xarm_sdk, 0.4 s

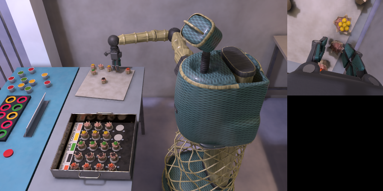R 489 -707 60, 1 0 -100, -31 -95 0, 55. Base. Camera 530 1080 1261, -10 -75 -65, -98 18 -5
arm.set_servo_cartesian([489.0, -707.3, 59.5, -179.9, -0.6, -17.8])
arm.set_gripper_position(418)
base.move(0.0, 0.0, 0.0)

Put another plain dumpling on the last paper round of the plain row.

arm.set_servo_cartesian([488.8, -708.7, 42.1, -179.9, -0.7, -18.0])
base.move(-0.1, 0.0, 0.0)
